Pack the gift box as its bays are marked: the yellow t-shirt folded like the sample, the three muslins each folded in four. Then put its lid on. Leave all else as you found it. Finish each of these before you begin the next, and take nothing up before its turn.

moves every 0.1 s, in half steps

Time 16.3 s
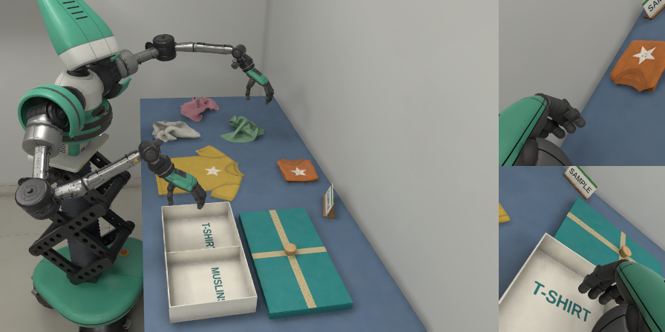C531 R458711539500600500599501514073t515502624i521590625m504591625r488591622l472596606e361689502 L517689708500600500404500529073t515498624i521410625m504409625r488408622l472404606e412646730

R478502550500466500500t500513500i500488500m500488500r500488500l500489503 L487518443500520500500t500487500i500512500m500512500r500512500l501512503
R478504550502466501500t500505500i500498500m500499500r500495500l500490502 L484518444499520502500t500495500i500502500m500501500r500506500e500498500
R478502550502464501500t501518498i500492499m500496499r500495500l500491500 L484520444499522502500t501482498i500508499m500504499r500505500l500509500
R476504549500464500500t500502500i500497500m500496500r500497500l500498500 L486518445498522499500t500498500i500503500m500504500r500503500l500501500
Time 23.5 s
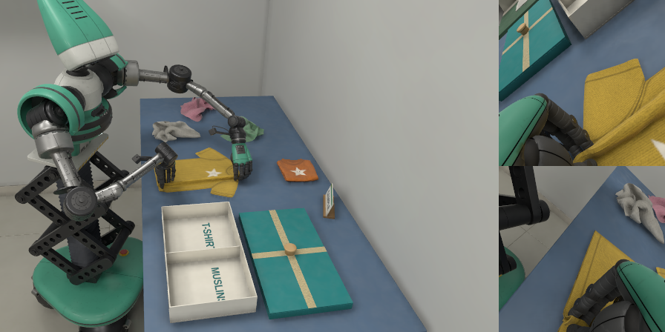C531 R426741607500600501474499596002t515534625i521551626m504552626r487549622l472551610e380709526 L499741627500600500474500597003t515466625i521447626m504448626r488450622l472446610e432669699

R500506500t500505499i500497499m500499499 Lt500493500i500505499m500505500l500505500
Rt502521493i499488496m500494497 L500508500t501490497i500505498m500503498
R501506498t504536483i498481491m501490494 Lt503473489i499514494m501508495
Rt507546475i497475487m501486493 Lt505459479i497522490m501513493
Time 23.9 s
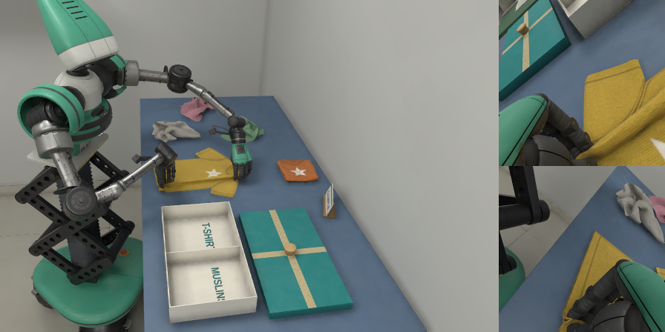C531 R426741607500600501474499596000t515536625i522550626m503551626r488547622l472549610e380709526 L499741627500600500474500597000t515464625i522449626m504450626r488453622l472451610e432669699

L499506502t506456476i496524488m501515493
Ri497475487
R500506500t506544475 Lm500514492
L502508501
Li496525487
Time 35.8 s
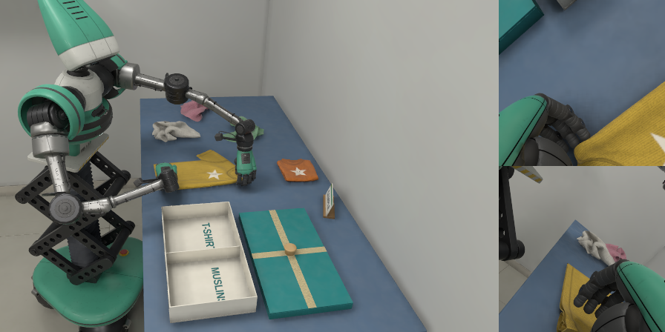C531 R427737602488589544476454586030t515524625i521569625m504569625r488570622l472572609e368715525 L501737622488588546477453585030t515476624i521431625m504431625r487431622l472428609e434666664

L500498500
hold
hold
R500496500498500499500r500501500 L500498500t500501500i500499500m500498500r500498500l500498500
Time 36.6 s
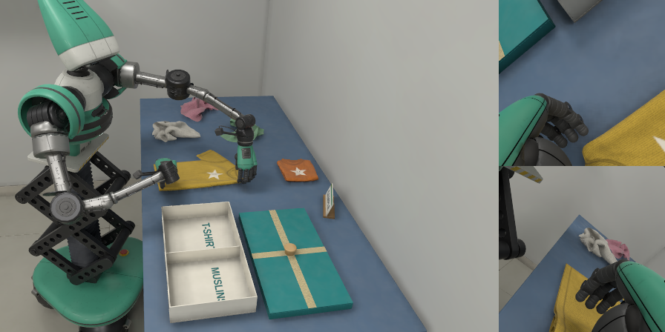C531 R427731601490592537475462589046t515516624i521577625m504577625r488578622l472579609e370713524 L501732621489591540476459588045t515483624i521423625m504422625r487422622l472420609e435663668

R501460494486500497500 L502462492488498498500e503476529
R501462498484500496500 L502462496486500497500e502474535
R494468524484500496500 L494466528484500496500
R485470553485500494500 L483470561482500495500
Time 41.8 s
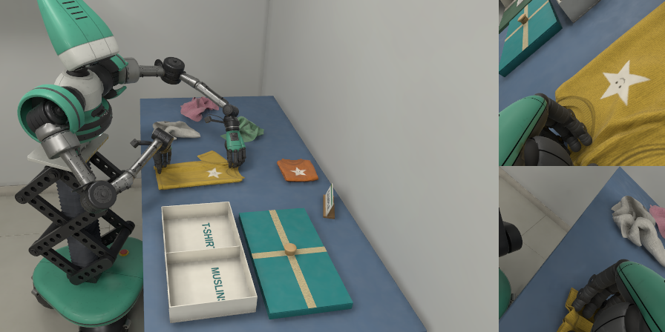C531 R418741635501600501473500596020t514528625i521562626m504563625r488563622l472564609e388714542 L491741653500600500473500596019t516472625i521438626m504436625r487439622l472435609e421668720

Rt501506500i500494500m500495500r500495500l500495500 Lt499495500i500506500m500504501r500506500l500506500
Rt501507500i500494500m500495500r500495500l500495500 Lt499494500i500506500m500505500r500506500l500506500
Rt500507500i500494500m500495500r500495500l500495500 Lt500494500i500507500m500505500r500506499l500506500
Rt500507500i500493500m500495500r500495500l500495500 L500508504t500494500i500507500m500505500r500506499l500506500
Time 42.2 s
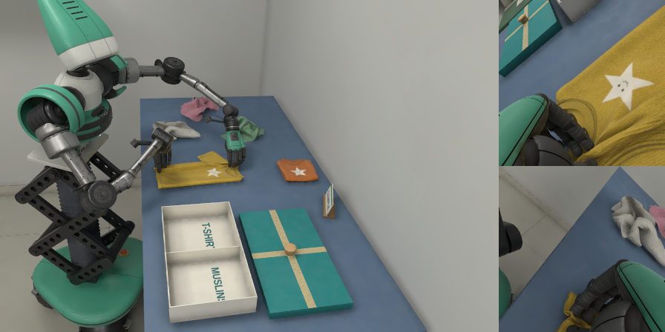C531 R418741635501600500473500596008t515534625i521556626m504557625r488557622l472558609e388714542 L491741653500600500473500596008t515466625i521445626m504442625r487446622l472442609e421668720

R500504500t500507499i500493499m500495500r500495500l500495500 Lt500493499i500507499m500505500r500506500l500506500
Rt501508499i500492498m500494500r500495500l500495500 L500508504t500493499i500508498m500505500r500505500l500506500
R501506498t501507499i500493498m500494500r500494500l500495500 Lt500493499m500505500r500504500l500506500
Rt501504499i500497499m500494499r500494500l500495500 Lt500497499i500503499m500506500
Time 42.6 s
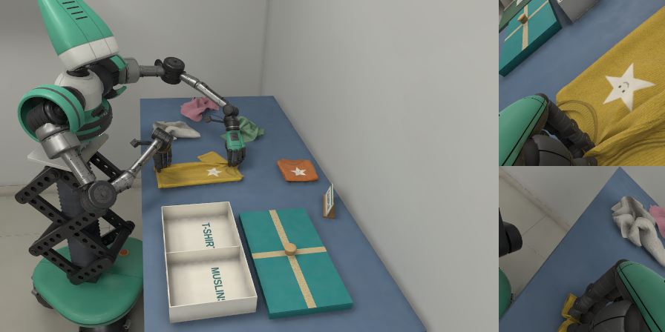C531 R418741635501600500473500596002t514535626i521553626m504553626r487552622l472552609e389714542 L492741653500600500473500596002t515464625i521448626m504446626r487452622l472448610e421668720

Rt501507498i499496499m500497499r500495500 Lm500504500
Rt502523492i498488495m501494496 Lt501480493i499512495m501504497
Rt505537483i498480491m501490494 Lt503464484i498519491m501507495
Rt507547474i498474487m501487493 L499506502t506454475i497525488m501510494
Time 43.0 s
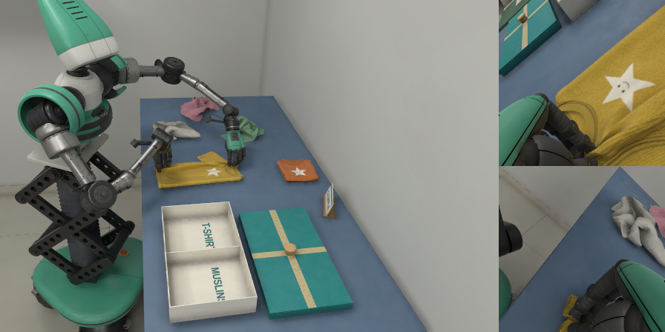C531 R418741635501600500473500596001t514537625i520553626m503552626r487547622l472549609e388714541 L491741653500600500473500596000t516464625i521449626m504448625r487453622l472451610e421668720

R500506500
hold
hold
Rm504486493 L500508500m500511494
hold
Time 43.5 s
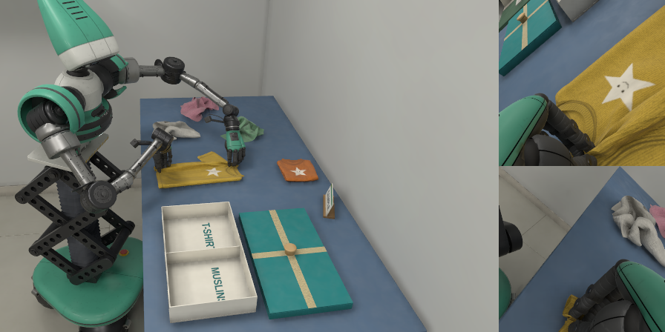C531 R418741635501600500473500596000t514537625i521553626m502552626r487547622l472549609e388714541 L491741653500600500473500596000t516463625i521448626m504448625r487453622l472451610e421668720

Rt507546474 Lt505456475m501512494
L502506501t506455475i497527486
hold
hold
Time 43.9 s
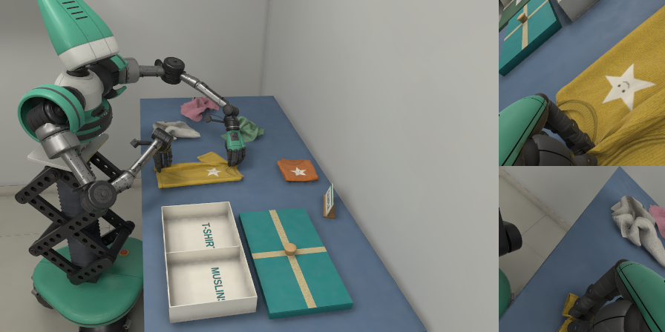C531 R418741635501600500473500596000t515538625i521553626m505553626r487547622l472549609e388714541 L492741653500600500473500596000t516463625i522448626m507448626r487453622l472451610e421668720

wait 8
R499500497 L500500500
R499492497 L501494498
R500486496501500503500 L502488496
R500482496499500502500 L503482495498500499500
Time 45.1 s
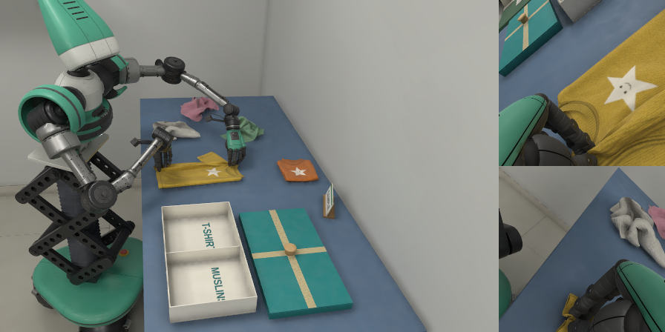C531 R418739634500600501473499596000t515538625i521553626m505553627r487547622l472549609e389713541 L492739653499600500473499596000t516462625i522448626m507448626r487453622l472451610e421667720

R499476493495500502500 L501476494496500498500
R499472493492500498500 L502472492495500497500
R502470492492500498500 L503470490492500498500
R503470490490500497500 L506470489492498498500
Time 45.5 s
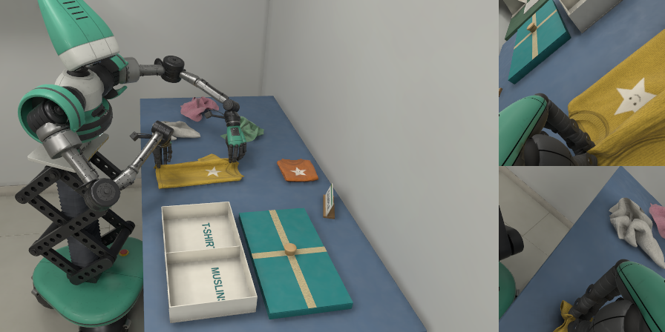C531 R418735633501600496473504596000t515538625i521553626m505553627r487547622l472549609e391711541 L492734651501600497473503596000t516462625i522448626m507448626r487453622l472451610e421666721

R501468489489500499500 L506470489492500498500
R502468488489500499500 L504468488492500498500
R503464481486500497500 L505466482486500497500
R506460476480500494500 L507460474482500495500
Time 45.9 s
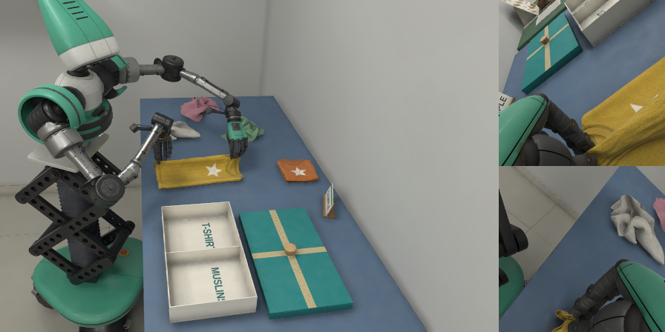C531 R419727629503599486474514595000t515538625i521553626m505553627r487547622l472549609e396708542 L494727647503599488473512596000t516462625i522448626m507448626r487453622l472451610e420666722

R508460472477500492500 L509460471480500494500e500498500
R507460470476500494500 L509460471479500493500
R507460470478500495500e533456497 L509460471479500493500
R507460470478500495500e537444490 L507462470480500496500
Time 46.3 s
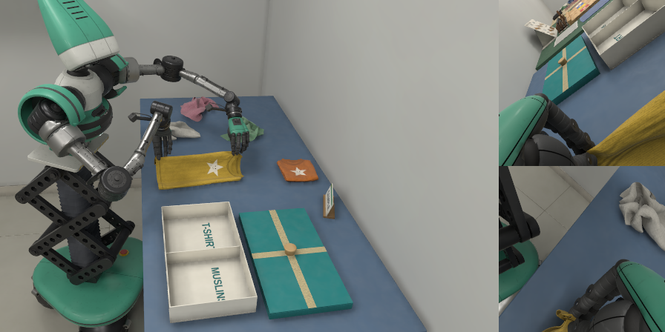C531 R421719622507595471474530592000t515538625i521553626m505553627r487547622l472549609e402700543 L495719641507596474474527593000t516462625i522448626m507448626r487453622l472451610e420666722

R509466471479500493500e535438485 L510466469482500495500
R510474469480502496500e529440484 L510474469484500496500
R510478469480502496500e525442484 L509480466484500496500
R508478468480500494500e520442484 L509478466484500496500
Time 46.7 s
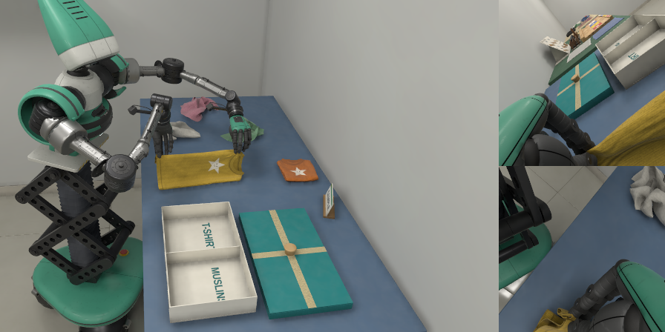C531 R423713615511590458476544587000t515538625i521553626m505553627r487547622l472549609e408688540 L498713634510593463475538589000t516462625i522448626m507447626r487453622l472451610e421668720

R508478468480500494500e517440484 L508478468485498494500
R508478468482500495500e515440485 L508478468487498495500
R507478470481500497500e514440487 L509478466486500497500
R507480470482500495500e510444490 L510482469486500497500
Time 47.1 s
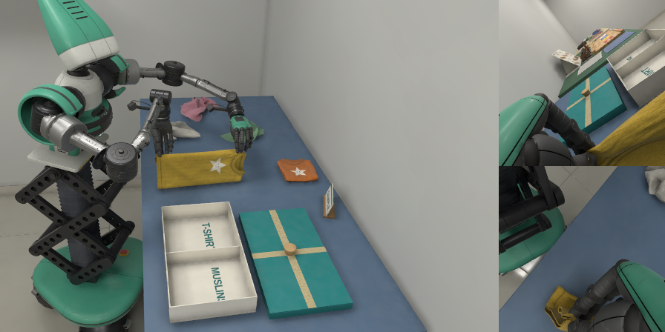C531 R425709608514583446478555580000t515538625i521553626m505553627r487547622l472549609e411676536 L499709627512588455476547585000t516462625i522448626m507447626r487453622l472451610e422670718

R506488480488500496500e506464494 L506488480490500497500
hold
hold
R499498502
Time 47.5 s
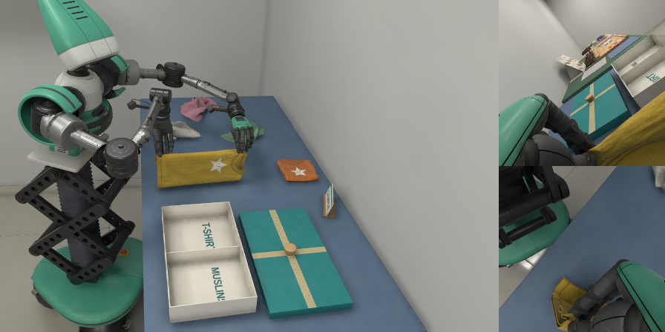C531 R426708606515581444479558578000t515538625i521553626m505553627r487547622l472549609e412672536 L500708625513587452476550584000t516462625i522448626m507447626r487453622l472451610e423671717

hold
hold
hold
hold
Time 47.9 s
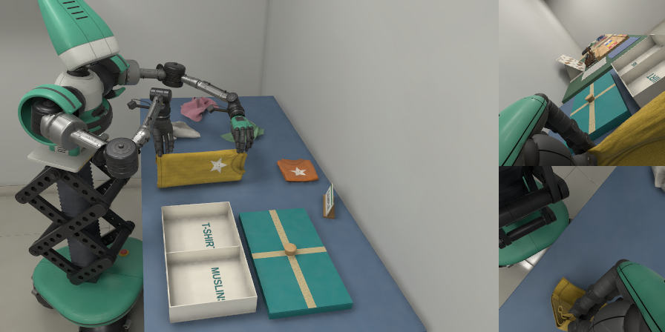C531 R426708607515581444479558578000t515538625i521553626m505553627r487547622l472549609e412672536 L500708625513587452476550584000t516462625i522448626m507447626r487453622l472451610e423671717

hold
hold
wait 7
R498506504498500499500 L499504506
R495512509496500498500e505488507 L497510510
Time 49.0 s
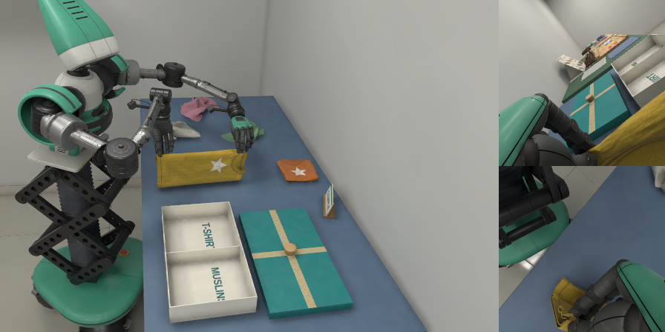C531 R426708607515581444479558578000t515538625i521553626m505553627r487547622l472549609e412672536 L500708625513587452476550584000t516462625i522448626m507447626r487453622l472451610e423671717

R495516513e508482511 L497514514
R495514513496500498500e508482511 L497514514499500497500
R494518515e507496513 L496518516
R495520518 L495520518
